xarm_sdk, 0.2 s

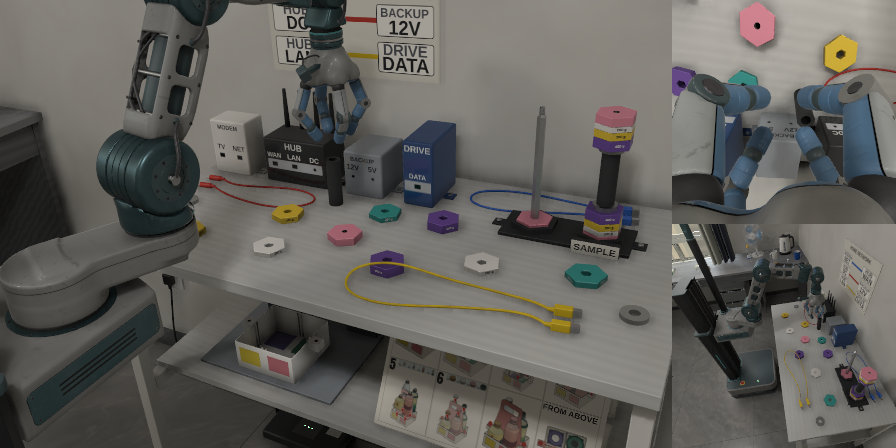R 606 -149 987, -1 0 -100, 64 77 -1, 43, tips 0 -31 156, 31 0 156, 0 31 156, -31 0 156. Base. Camera -444 -808 1442, 75 48 -47, 50 -86 -7
arm.set_servo_cartesian([605.8, -149.1, 987.0, -179.5, -0.2, 140.3])
arm.set_gripper_position(227)
arm.move_thumb(0.0, -30.7, 155.9)
arm.move_index(30.7, 0.0, 155.8)
arm.move_middle(0.0, 31.0, 155.8)
arm.move_ring(-30.7, 0.0, 155.8)
base.move(0.0, 0.0, 0.0)

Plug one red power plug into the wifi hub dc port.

arm.set_servo_cartesian([632.7, -129.2, 968.9, -180.0, -0.2, 137.8])
arm.set_gripper_position(269)
arm.move_thumb(0.0, -34.1, 157.5)
arm.move_index(34.5, 0.0, 157.7)
arm.move_middle(0.0, 34.8, 157.7)
arm.move_ring(-34.5, 0.0, 157.7)
base.move(0.1, 0.0, 0.0)
